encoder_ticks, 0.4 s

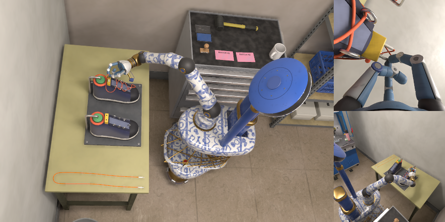R joints 36 43 5 85 100 75 -129, 702 -127 226, 77 64 4, -3 -3 100, 13, tips 0 28 100, 8 2 135, -8 1 135. Torso joints 402. Base. Camera 627 930 1962, -14 -44 -89, -99 -2 17
2459,2535,2107,3014,3187,2904,575,13,0,28,100,8,2,135,-8,1,135,402,0,0,2048

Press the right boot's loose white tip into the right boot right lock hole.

2459,2538,2107,3015,3187,2905,572,0,0,27,100,-2,0,130,3,-1,129,402,0,0,2048
